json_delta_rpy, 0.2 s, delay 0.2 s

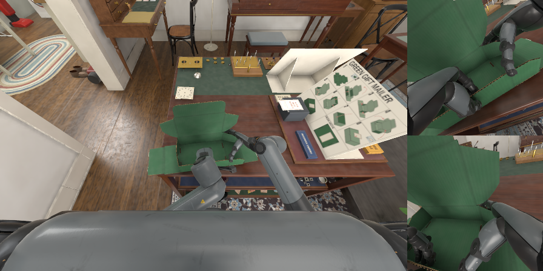R 439 -107 853, -19 71 -68, 98 8 -19, 96, tips 20 -38 106, 32 130 106, 6 131 108, -21 131 104. L 355 -25 852, -4 -9 -99, -99 -14 6, 2, tips 16 -34 123, 24 -52 124, 6 -53 123, -13 -52 120. Base. Head 0 58. Camera 118 0 1468, 53 0 -85, 0 -100 0

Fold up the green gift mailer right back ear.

{"right": {"thumb": {"thumb_x": -1.1, "thumb_y": 0.5, "thumb_z": -0.5}}, "left": {"position": {"x": -1.9, "y": 0.1, "z": 21.8}, "rotation": {"roll": 0.0, "pitch": -1.1, "yaw": 0.0}, "grip": 0.31, "thumb": {"thumb_x": 0.6, "thumb_y": 6.0, "thumb_z": 0.1}, "index": {"index_x": 1.3, "index_y": -10.0, "index_z": 0.2}, "middle": {"middle_x": 0.0, "middle_y": -7.4, "middle_z": 0.6}, "ring": {"ring_x": -0.6, "ring_y": -10.4, "ring_z": 0.9}}}
